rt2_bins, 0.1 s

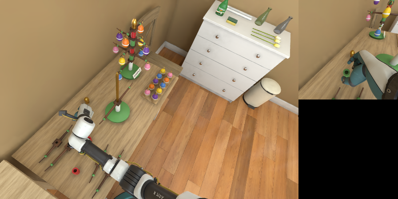R 665 -339 71, 55 15 -82, 26 -96 0, 30, tips 15 16 124, 15 78 126, 6 43 74, -10 40 66, -21 39 59. Base. Camera 242 -135 904, 14 -52 -84, -86 -49 16

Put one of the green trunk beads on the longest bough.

0 128 128 120 128 128 128 174 128 128 128 128 128 128 128 128 128 128 128 128 128 128 128 128 128 128
